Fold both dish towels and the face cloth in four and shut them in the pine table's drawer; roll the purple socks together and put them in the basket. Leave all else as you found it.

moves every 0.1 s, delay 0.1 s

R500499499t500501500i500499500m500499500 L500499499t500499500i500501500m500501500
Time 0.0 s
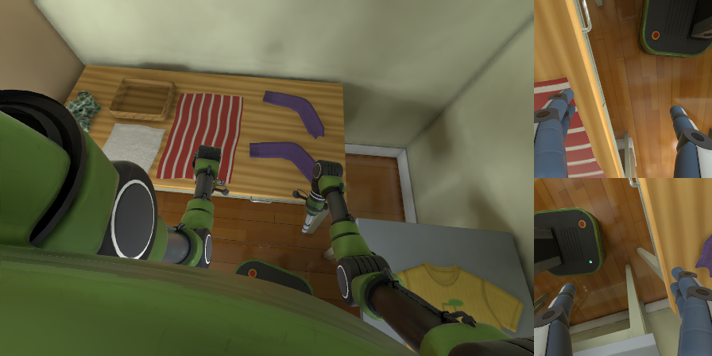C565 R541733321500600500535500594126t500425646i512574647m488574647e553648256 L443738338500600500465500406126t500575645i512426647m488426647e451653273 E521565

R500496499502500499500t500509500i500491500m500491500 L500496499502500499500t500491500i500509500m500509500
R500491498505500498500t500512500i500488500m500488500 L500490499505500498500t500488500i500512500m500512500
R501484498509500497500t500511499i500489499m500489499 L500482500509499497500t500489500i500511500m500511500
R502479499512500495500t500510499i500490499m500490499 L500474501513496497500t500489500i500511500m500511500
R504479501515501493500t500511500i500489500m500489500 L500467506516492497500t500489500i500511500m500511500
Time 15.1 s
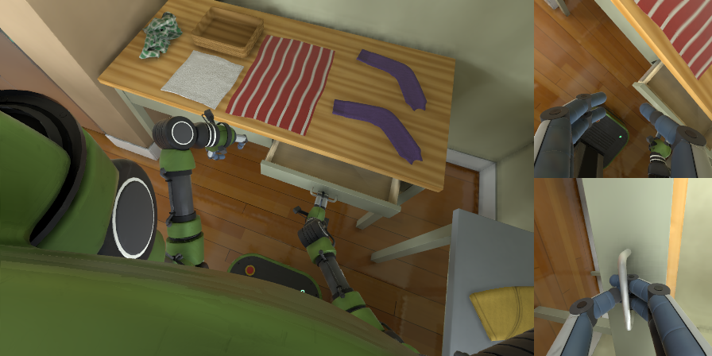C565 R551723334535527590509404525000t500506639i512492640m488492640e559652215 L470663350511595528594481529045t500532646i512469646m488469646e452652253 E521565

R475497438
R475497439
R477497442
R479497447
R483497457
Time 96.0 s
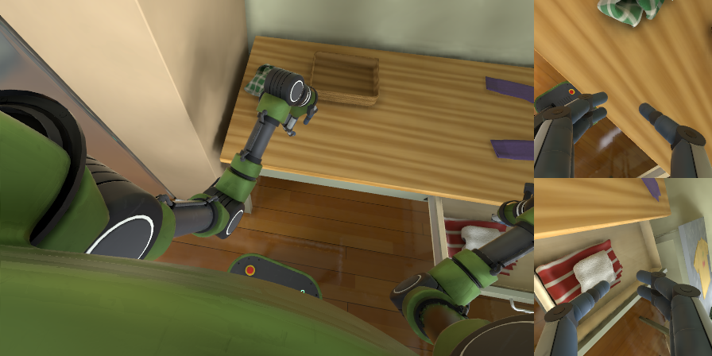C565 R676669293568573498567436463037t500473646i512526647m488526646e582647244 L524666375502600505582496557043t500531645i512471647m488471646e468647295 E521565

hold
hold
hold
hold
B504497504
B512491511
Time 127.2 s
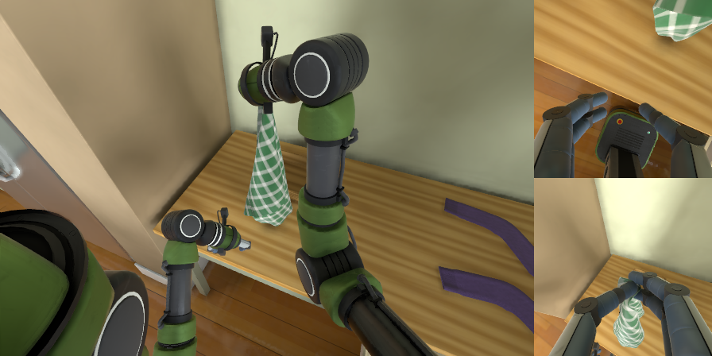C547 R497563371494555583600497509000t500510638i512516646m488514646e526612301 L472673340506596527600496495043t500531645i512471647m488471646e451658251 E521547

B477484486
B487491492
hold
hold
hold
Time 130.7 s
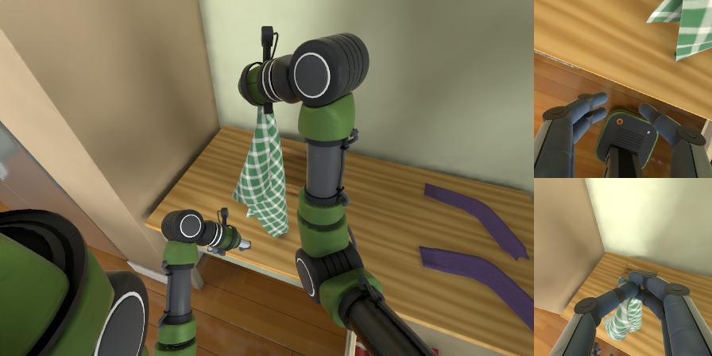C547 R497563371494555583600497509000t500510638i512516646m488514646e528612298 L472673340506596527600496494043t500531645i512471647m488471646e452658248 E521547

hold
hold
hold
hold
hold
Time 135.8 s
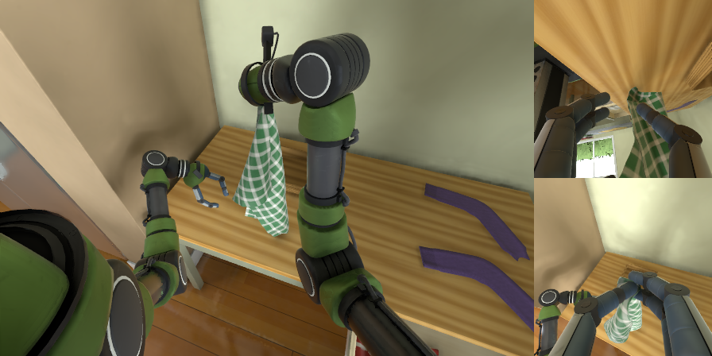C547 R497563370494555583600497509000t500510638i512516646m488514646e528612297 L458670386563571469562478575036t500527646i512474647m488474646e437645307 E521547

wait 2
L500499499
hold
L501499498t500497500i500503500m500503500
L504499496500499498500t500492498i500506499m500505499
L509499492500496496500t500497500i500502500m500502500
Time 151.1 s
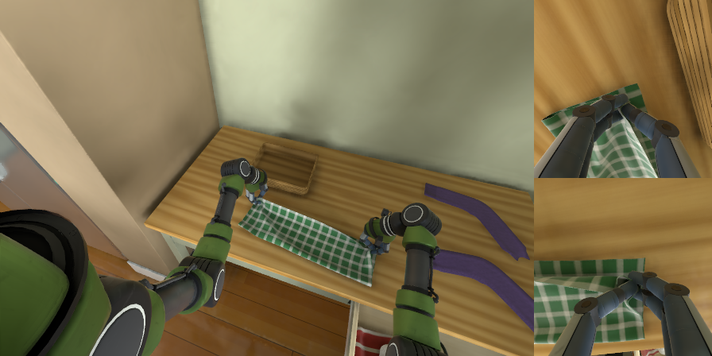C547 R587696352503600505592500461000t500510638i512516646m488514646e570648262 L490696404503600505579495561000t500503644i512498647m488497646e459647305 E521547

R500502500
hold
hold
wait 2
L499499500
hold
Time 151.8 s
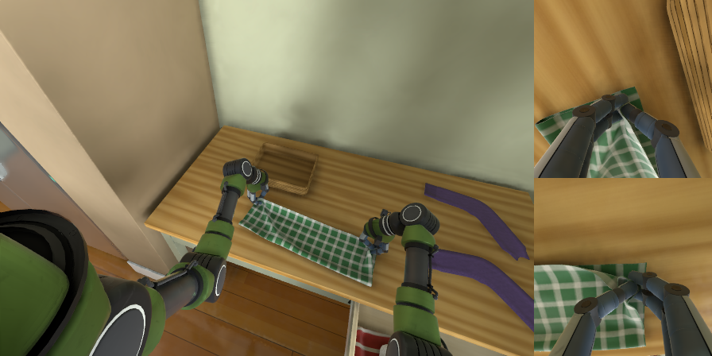C547 R588698353502600505592500461000t500510638i512516646m488514646e571647263 L491698405503600504579495561000t500503644i512498647m488497646e460646307 E521547

hold
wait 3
R501499498t500495501i500497501m500498501 L498499500t500473482m500523487
R503499498t500462508i500506501m500507501 L497499500t500484489i500513491m500512492
R504499497t500450506i500517500m500519500 L496499501t500508498i500490498m500491498
R504499497t500452503i500519499m500520499 L496499501t500525501i500477500m500476501
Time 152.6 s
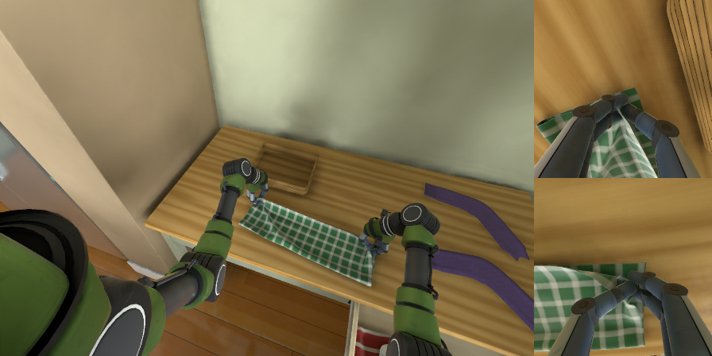C547 R588698353502600505592500461000t500501641i512516647m488515647e571647263 L490698405503600504579495561000t500503644i512498647m488496646e459646307 E521547

R506499496t500484500i500511500m500511500 L494499502t500528503i500472501m500474502
R509499494t500502500i500503500m500503500 L491499504t500521502i500478501
R514496492t500508501 L486496506t500508500i500490500m500492500
R516491491m500499500 L483491508i500498500m500498500
R513485492t500503500 L483485507
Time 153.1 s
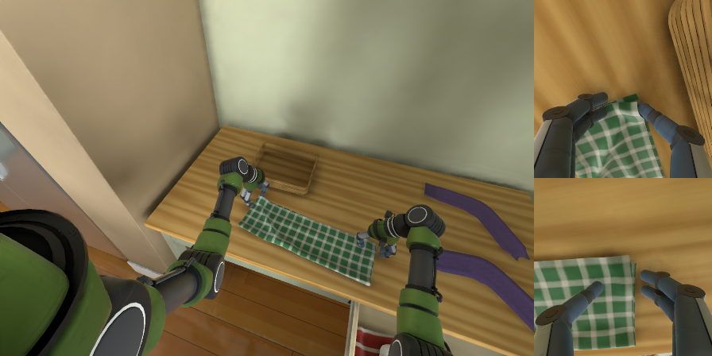C547 R591698351502600505592500461049t500465645i512531647m488532647e572647262 L487697407503600504579495561043t500531645i512470646m488471647e458645308 E521547

R505480494 L486479505
R489478499499501500500 L491476502
R473478505 L497475498
R457482511498502501500 L503479494
R447486514 L506482492
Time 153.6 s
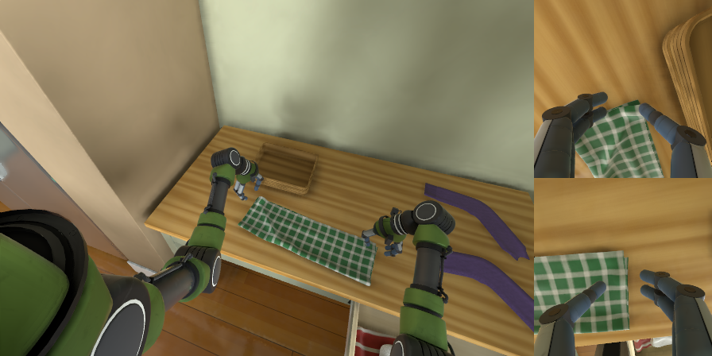C547 R591690350502600504592499460046t500468645i512531647m488531647e572648262 L482689409503600504579495561043t500531645i512471646m488470647e457644310 E521547

R440489516498502501500 L507486491
R438490516499502500500 L507486491
R437490517499502500500 L507487491
R437490516499502501500 L507486491
R437490516499502501500 L507487491
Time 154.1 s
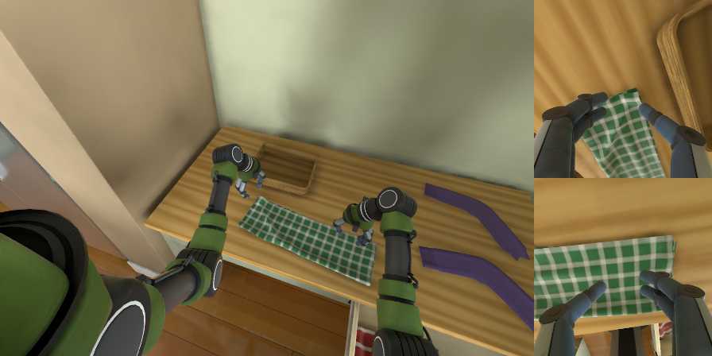C547 R566685357502600501590499457046t500468645i512531647m488531647e564647266 L484683406503600505579495561043t500531645i512471646m488470647e458645309 E521547

R439490516499502501500 L507487491
R444491515499502501500 L507488492501500500500
R450493512499502501500 L506489492
R462494509 L505491494
R474496505 L503494495
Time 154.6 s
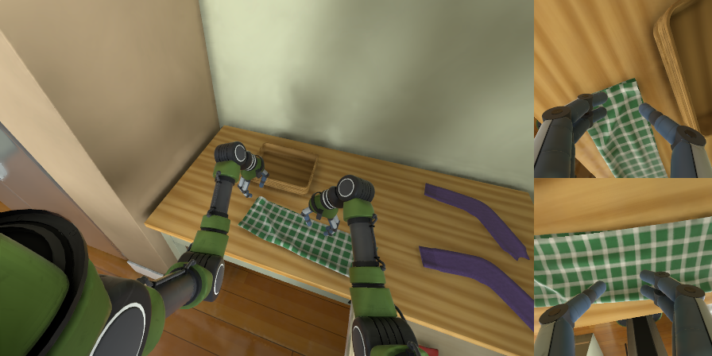C547 R541681364501600499589498455046t500468645i512531647m488531647e555644272 L487678403503600505579495561043t500531645i512471646m488470647e459646307 E521547

R486496503 L502496497
hold
hold
hold
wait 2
R501500499
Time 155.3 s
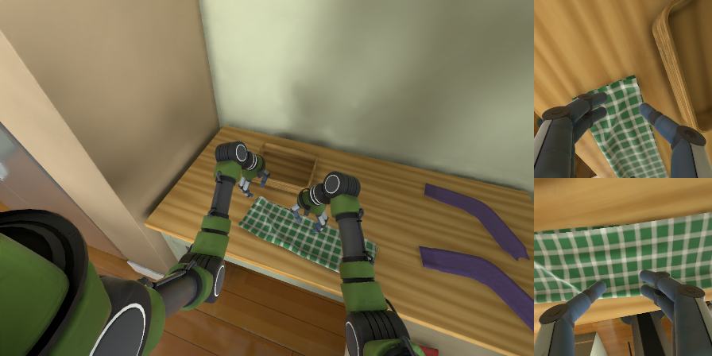C547 R533680366501600499589499454046t500468645i512531647m488531647e552642274 L488676402503600505579495561043t500531645i512471646m488470647e459646306 E521547

R502500499
hold
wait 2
R500505498
R499512498
R499523499
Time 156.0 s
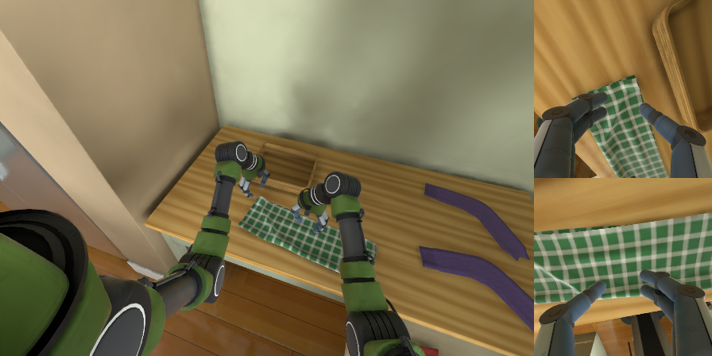C547 R534681366501600499589499454046t500468645i512531647m488531647e553643274 L488676402503600505579495561043t500531645i512471646m488470647e459646306 E521547

R499531500
R499535499500500499500
R499533499
R500527499
R501521499
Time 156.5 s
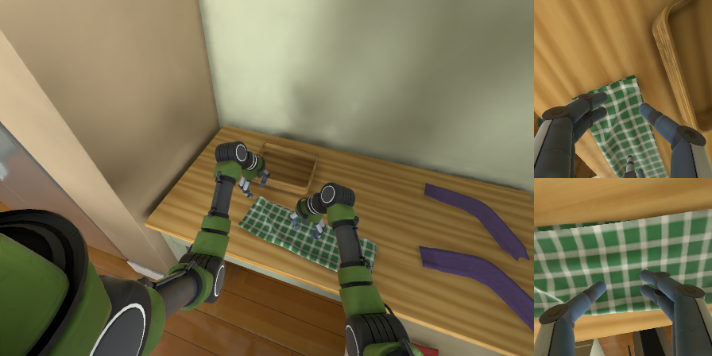C547 R533693366502600499589498454046t500468645i512531647m488531647e552643272 L488676402503600505579495561043t500531645i512471646m488470647e459646306 E521547

R501515499
R500510499
R500505499
hold
Rt500499501
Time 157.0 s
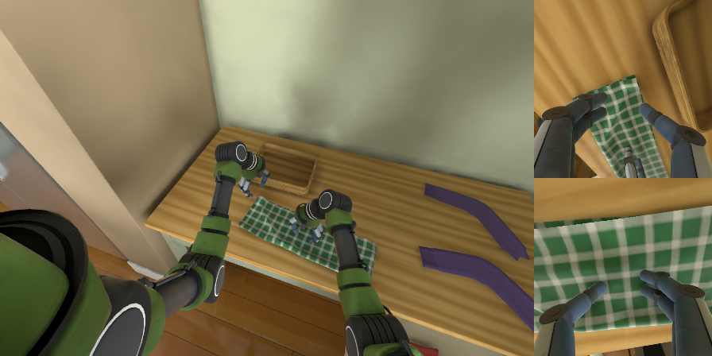C547 R533700367502600499589498454045t500469645i512531647m488531647e552644272 L488676402503600505579495561043t500531645i512471646m488470647e459646306 E521547

hold
Rt500498501
Rt500503501i500495500m500496500
Rt500504500m500495500
Rt500505500i500494500m500495500
Rt500505500i500494500m500495500
Rt500505500i500494500m500495500
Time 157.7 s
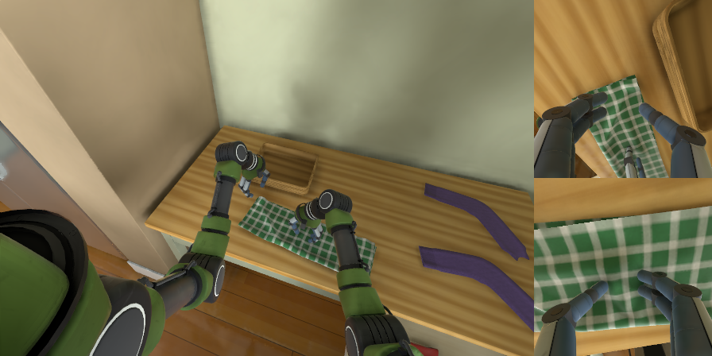C547 R533700367501600500589499454039t500471645i512527647m488527647e552644272 L488677402503600505579495561043t500531645i512471646m488470647e459646307 E521547

Rt500505500i500494500m500495500
Rt500505500i500494500m500495500
Rt500505500i500494500m500495500
Rt500504500i500494500m500495500
Rt500504500i500494499m500495500
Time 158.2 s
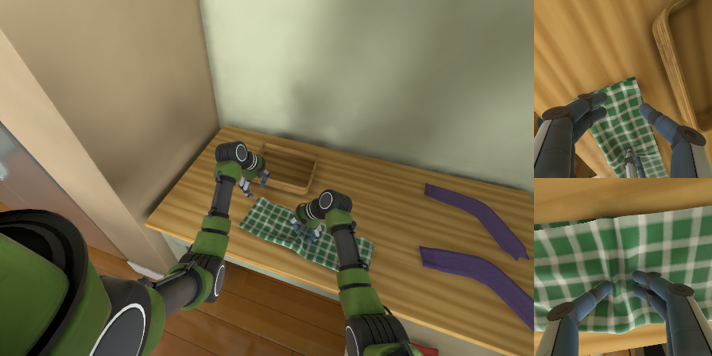C547 R533700367502600500589499454026t500477645i512520647m488520647e552644272 L488676402503600505579495561043t500531645i512471646m488470647e459646307 E521547

Rt500504501i500494500m500495500
Rt500504501i500494500m500495500
Rt500505500i500494500m500495500
Rt500505500i500493500m500494500
Rt500505500i500493499m500494500
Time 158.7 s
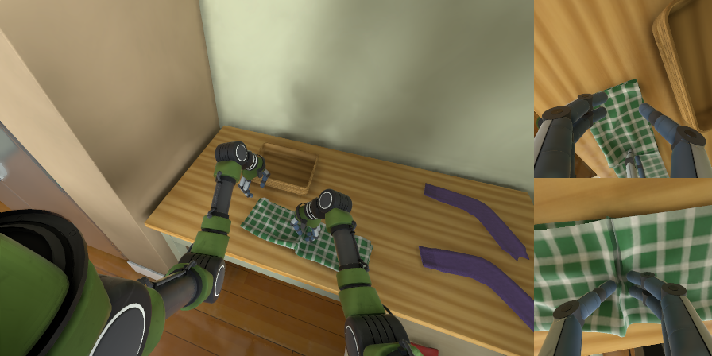C547 R533699367502600500589498454014t500483646i512513647m488515647e552644273 L488676402503600505579495561043t500531645i512471646m488470647e459646307 E521547

Rt500505500i500493499m500494500
Rt500501499i500493499m500494499
Ri500494500m500493500
Ri500494500m500494500
Rt500500501i500494499m500494499
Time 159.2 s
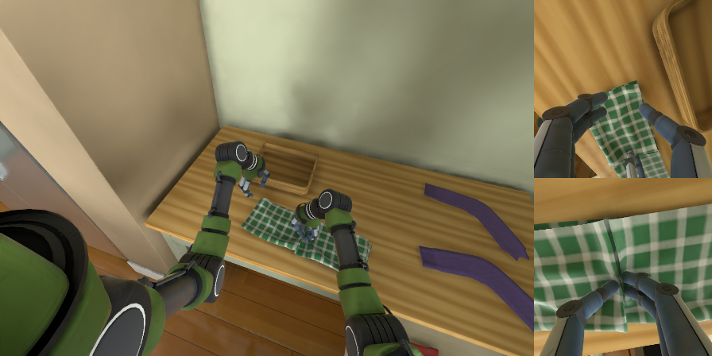C547 R533699367502600499589498454005t500485645i512506647m488508647e552644273 L488676402503600505579495561043t500531645i512471646m488470647e459646307 E521547

R500503498t500506498i500495497m500495497
Rt500518492i500486493m500486493
Rt500528484i500479487m500479488
Rt500530483i500477486m500477487
hold
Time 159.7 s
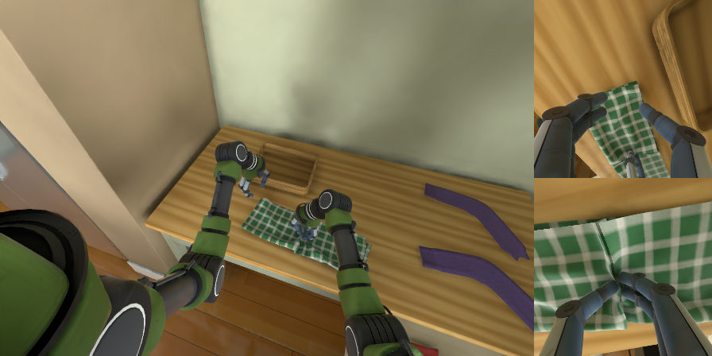C547 R533700367502600499589498454000t500486644i512502646m488504646e552644272 L488676402503600505579495561043t500531645i512471646m488470647e459646306 E521547

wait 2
R502496497
R503488497
R505474496500500501500i500478487
R507461496501500501500
R510449494
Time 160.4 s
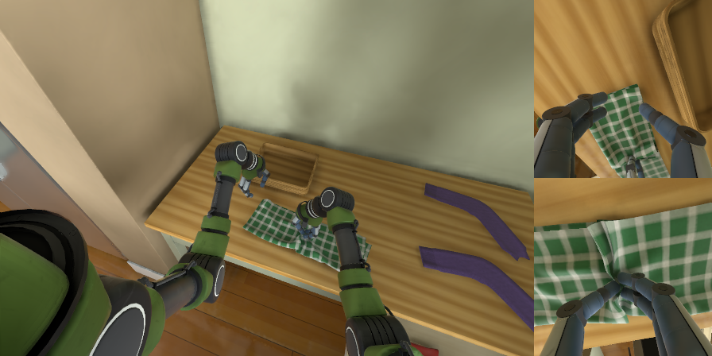C547 R534695366501600499589499454000t500488644i512501645m488502645e552644272 L488676402503600505579495561043t500531645i512471646m488470647e459646306 E521547

R514442492502499501500
R518439490502499502500
R523440488502499502500
R526441487503500502500
R529442486505501502500
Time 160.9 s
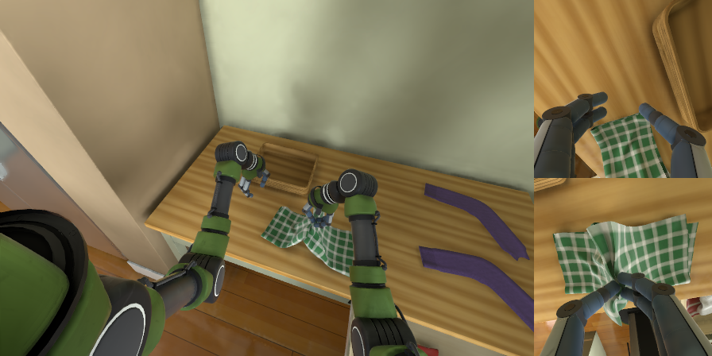C547 R541670362499600503589502455000t500488644i512501645m488502645e555644271 L488676402503600505579495561043t500531645i512471646m488470647e459646306 E521547

R531443485506502502500
R533445484508503502500
R536450482509504503500
R540456480511504503500
R545465477512504502500
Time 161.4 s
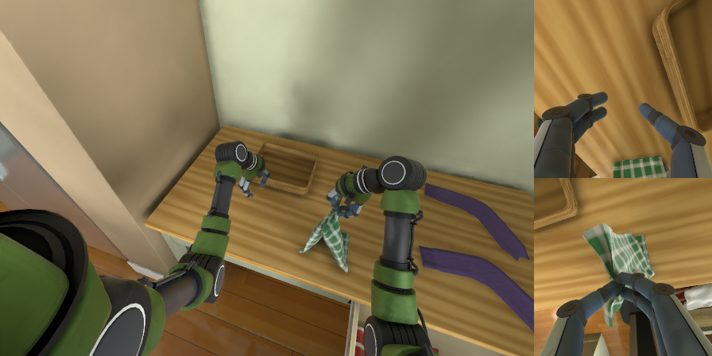C547 R555647356496599514587511452000t500488644i512501645m488502645e562644271 L488676402503600505579495561043t500531645i512471646m488470647e459646306 E521547

R551472475512505501500
R554479473513505500500
R557483472512505499500
R557486471512506496500
R558489471511507494500
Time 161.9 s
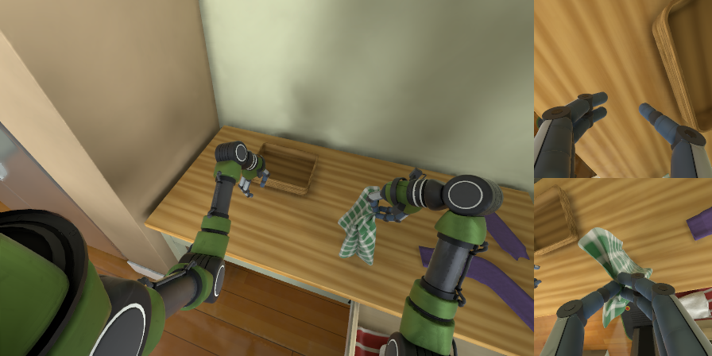C547 R578636346496594533584521449000t500488644i512501645m488502645e570647263 L488676402503600505579495561043t500531645i512471646m488470647e459646306 E521547

R557494471510508492500
R558498472508508491500
R558501472507507490500
R557502472506506491500
R553503474505505492500
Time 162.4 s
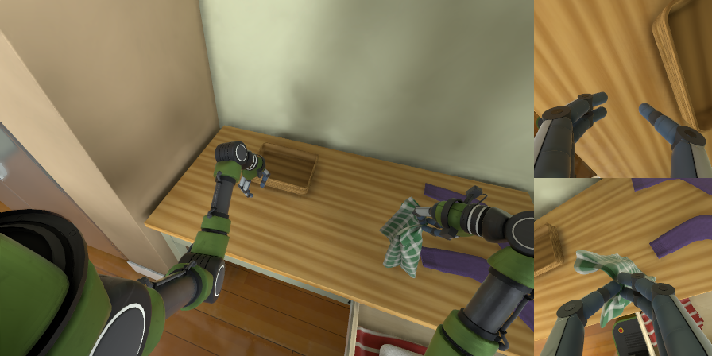C547 R603634335512588545580519443000t500488644i512501645m488502645e576651252 L488676402503600505579495561043t500531645i512471646m488470647e459646306 E521547

R546502477504503494500
R535501483502502496500
R524501488501501497500
R513500493
hold
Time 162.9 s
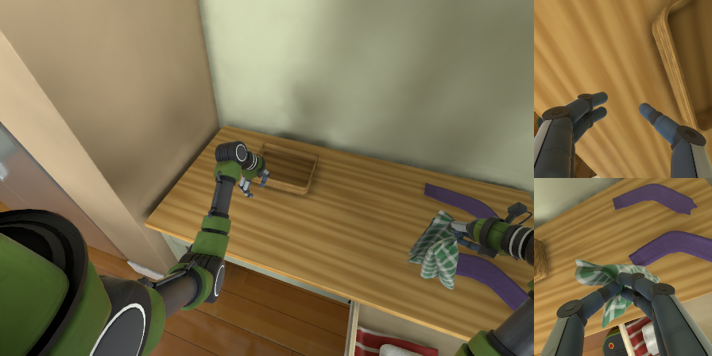C547 R620635327519585549579516441000t500488644i512501645m488502645e580652247 L488676402503600505579495561043t500531645i512471646m488470647e459646307 E521547

hold
L500499499500500499500
hold
hold
hold
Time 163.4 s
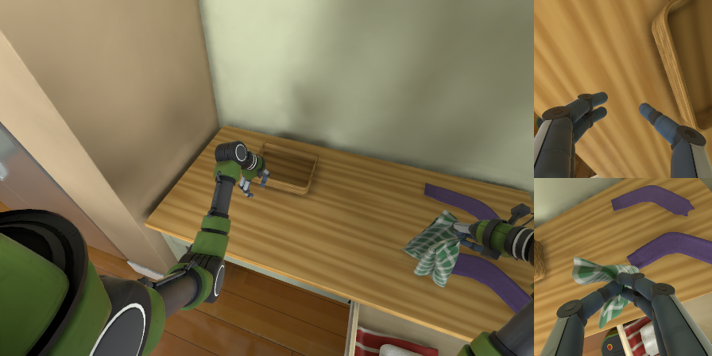C547 R621635326520585549579515441000t500488644i512501645m488502645e580652246 L488676402503600505579494561043t500531645i512471646m488470647e459646307 E521547

hold
R499499499
R498499499
hold
hold
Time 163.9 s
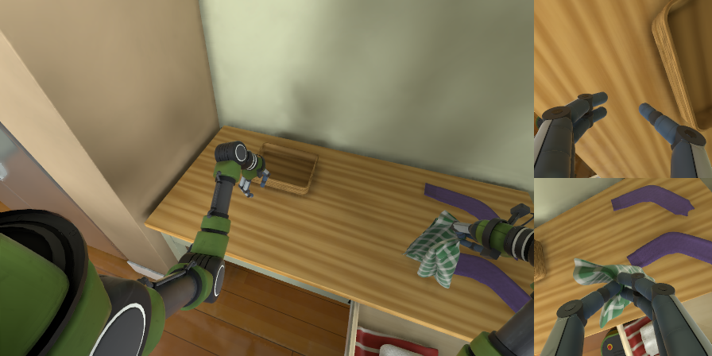C547 R621635326520585549579515441000t500488644i512501645m488502645e580652246 L488676402504600505579494561043t500531645i512471646m488470647e459646307 E521547

hold
hold
hold
hold
L499499500
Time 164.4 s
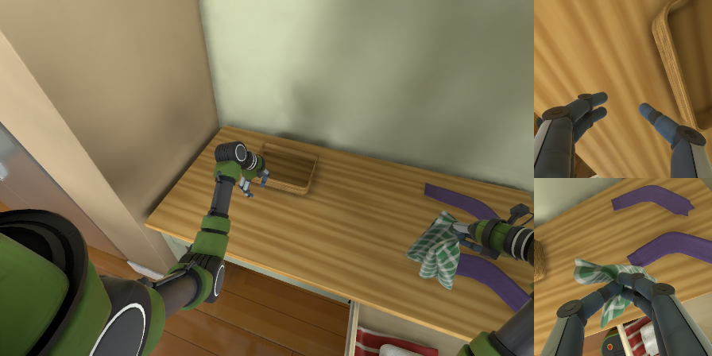C547 R621635326520585549579515441000t500488644i512501645m488502645e580652246 L488676402504600505579494561043t500531645i512471646m488470647e459646307 E521547

hold
hold
hold
hold
hold
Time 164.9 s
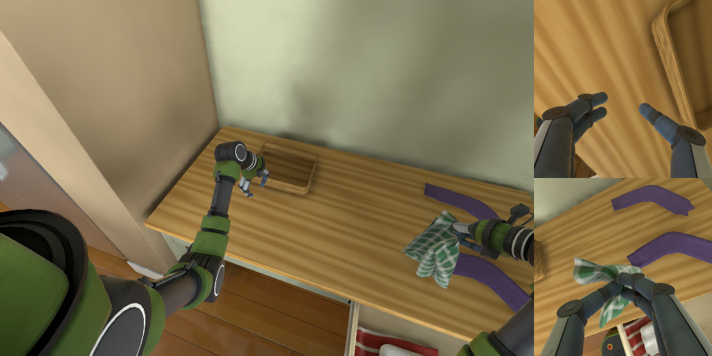C547 R621635326520585549579515441000t500488644i512501645m488502645e580652246 L488676402504600505579494561043t500531645i512471646m488470647e459646307 E521547

hold
hold
hold
hold
hold
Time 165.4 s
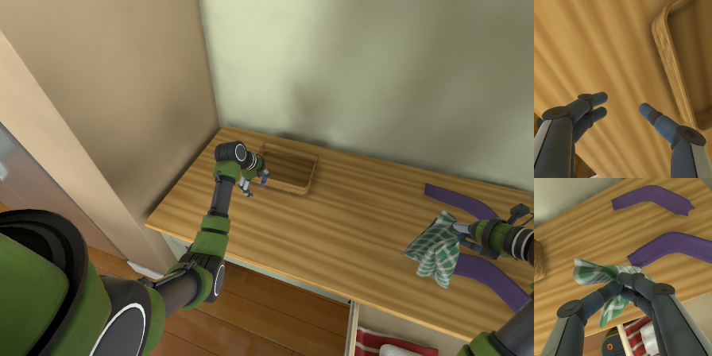C547 R621635326520585549579515441000t500488644i512501645m488502645e580652246 L488676402504600505579494561043t500531645i512471646m488470647e459646307 E521547

hold
hold
hold
hold
hold
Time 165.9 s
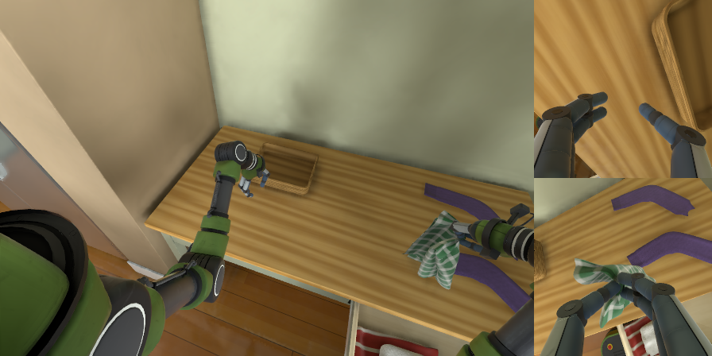C547 R621635326520585549579515441000t500488644i512501645m488502645e580652246 L488676402504600505579494561043t500531645i512471646m488470647e459646307 E521547

hold
hold
hold
hold
hold
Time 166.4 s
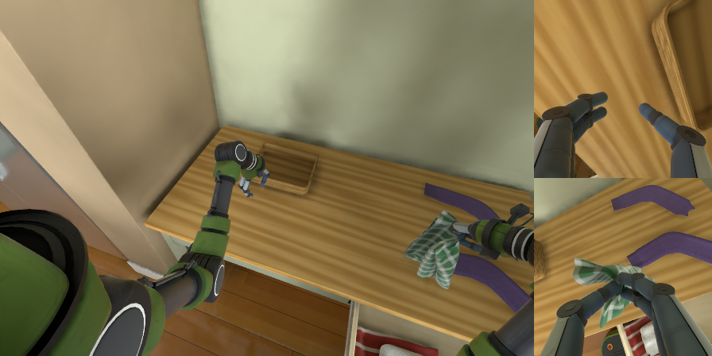C547 R621635326520585549579515441000t500488644i512501645m488502645e580652246 L488676402504600505579494561043t500531645i512471646m488470647e459646307 E521547

hold
hold
hold
hold
hold
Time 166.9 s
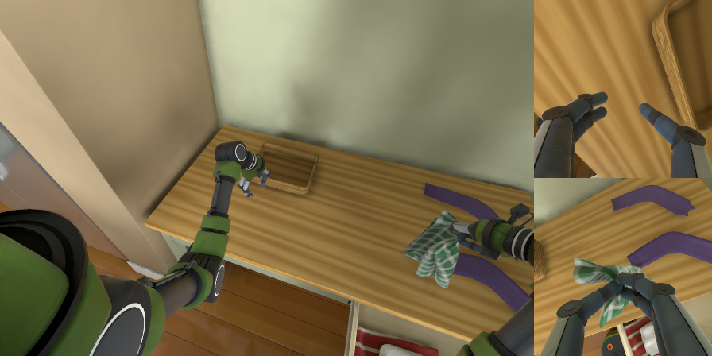C547 R621635326520585549579515441000t500488644i512501645m488502645e580652246 L488676402504600505579494561043t500531645i512471646m488470647e459646307 E521547

hold
hold
hold
hold
hold
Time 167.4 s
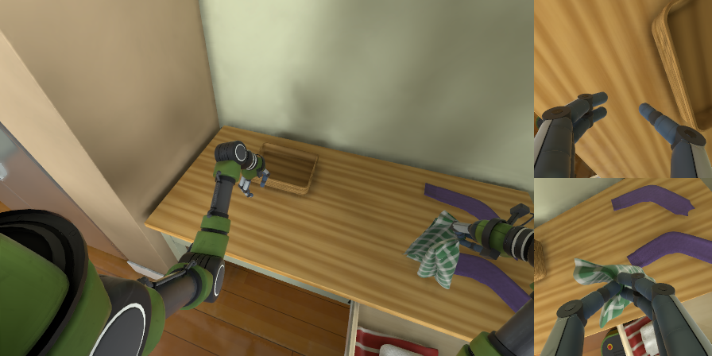C547 R621635326520585549579515441000t500488644i512501645m488502645e580652246 L488676402504600505579494561043t500531645i512471646m488470647e459646307 E521547

hold
hold
hold
hold
hold
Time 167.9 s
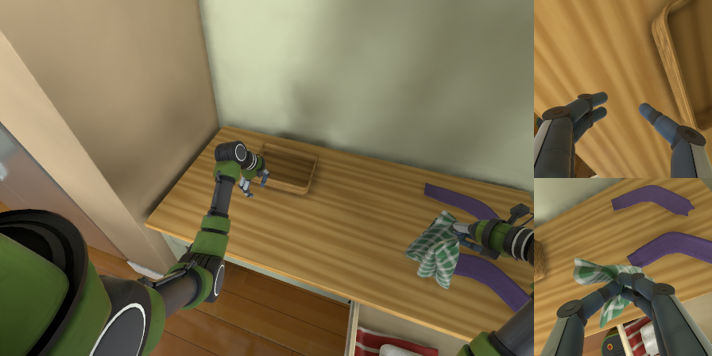C547 R621635326520585549579515441000t500488644i512501645m488502645e580652246 L488676402504600505579494561043t500531645i512471646m488470647e459646307 E521547

B498497500
B495492500
R500499498501500500500 B490484499
B486476499
B481468498
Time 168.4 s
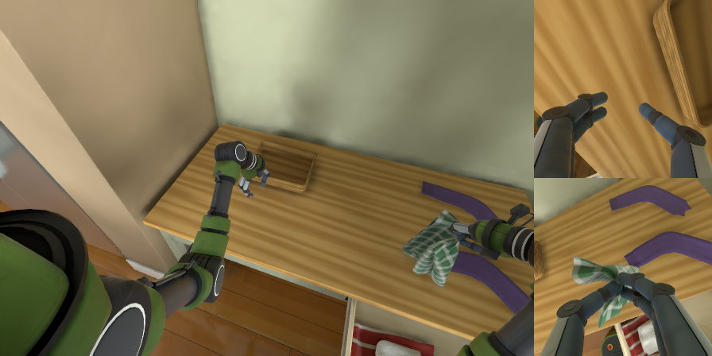C547 R621635326520585549579515441000t500488644i512501645m488502645e580652246 L489677401504600505579494561043t500531645i512471646m488470647e459646306 E521547

R503500497 B477462498
B473456498
B470451498
B468446498
B466443497
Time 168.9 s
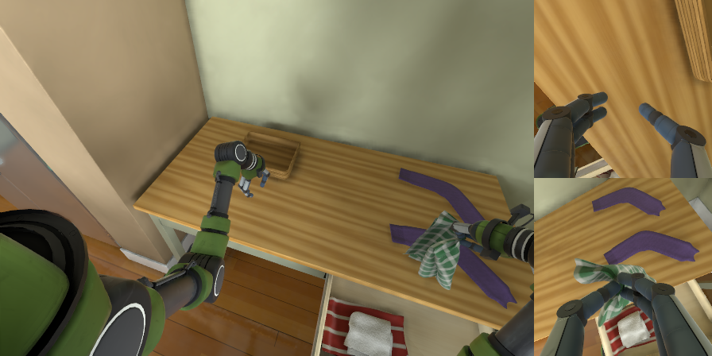C547 R621635326520585549579515441000t500488644i512501645m488502645e578652248 L488676402504600505579494561043t500531645i512471646m488470647e457646309 E521547

B464441497
B463440497
B463439497
R499499499 B463439497
B464441497
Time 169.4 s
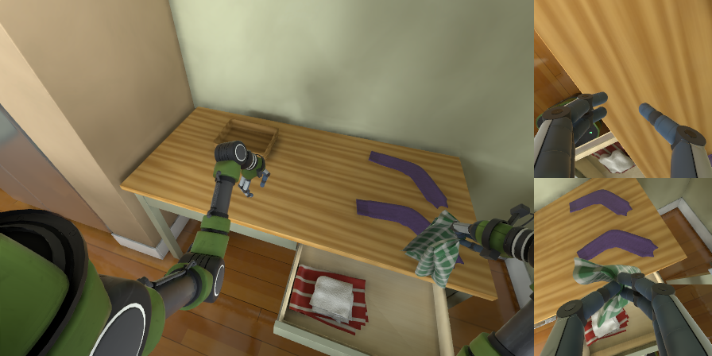C547 R621635326520585549579516441000t500488644i512501645m488502645e578652249 L488676402504600505579494561043t500531645i512471646m488470647e456646310 E521547

B466444498
B468447498
B471451498
B474457498
B478464498
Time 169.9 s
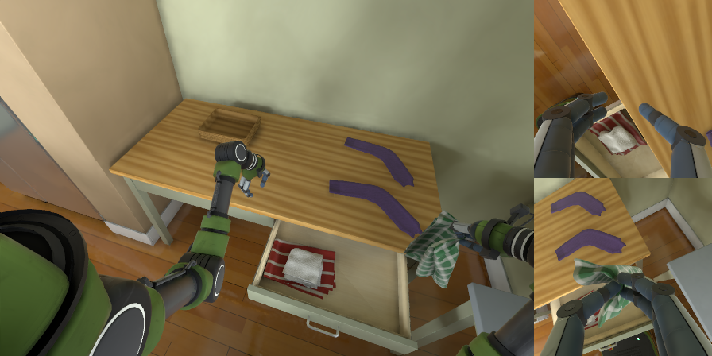C547 R620635327520585549579516441000t500488644i512501645m488502645e578652249 L488676403503600505579494561043t500531645i512471646m488470647e457646309 E521547

B482470498
B486477499
B490485499
B495493500
hold
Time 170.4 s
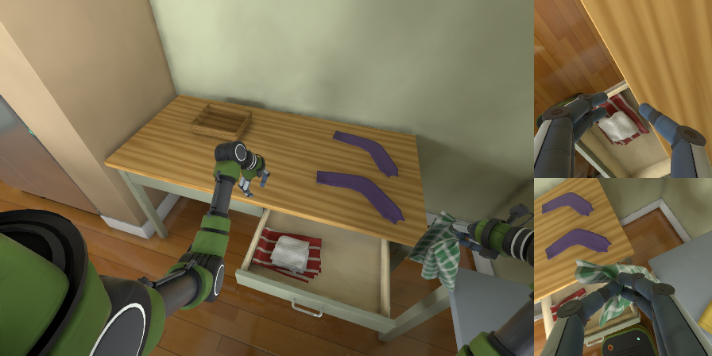C547 R620635327520585549579516441000t500488644i512501645m488502645e579652247 L488676403503600505579494561043t500531645i512471646m488470647e458646308 E521547

hold
hold
hold
hold
hold
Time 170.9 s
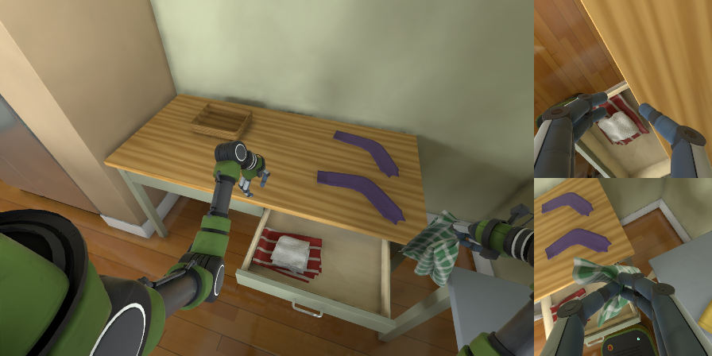C547 R621635326520585549579516441000t500488644i512501645m488502645e580652246 L488676402504600505579494561043t500531645i512471646m488470647e459646306 E521547

hold
hold
hold
hold
R498505500499499499500
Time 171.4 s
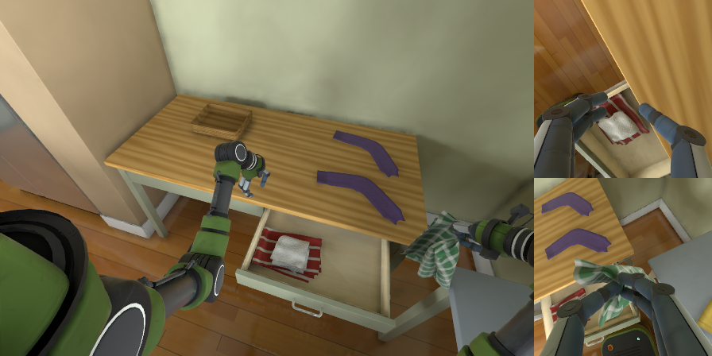C547 R621635326520585549579516441000t500488644i512501645m488502645e580652246 L488676402504600505579494561043t500531645i512471646m488470647e459646307 E521547

R496513501497499498500
R493527503493498497500
R489539505490496495500
R484549508487495494500
R478554510485495493500
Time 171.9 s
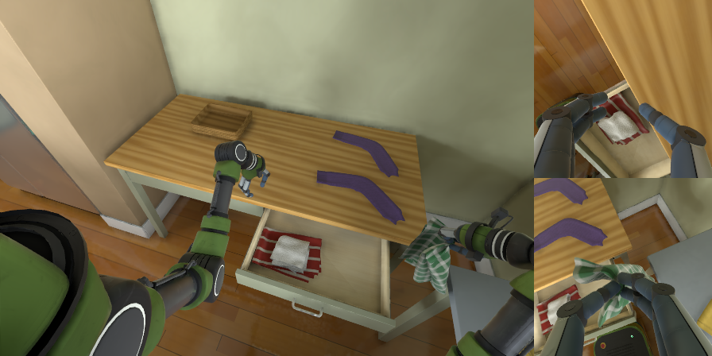C547 R618645328522588542581507442000t500488644i512501645m488502645e577653245 L488676402504600505579494561043t500531645i512471646m488470647e459646307 E521547

R469553512483495492500
R461548514482495491500
R453543516481496489500
R449539518480496489500
R448540518480495489500
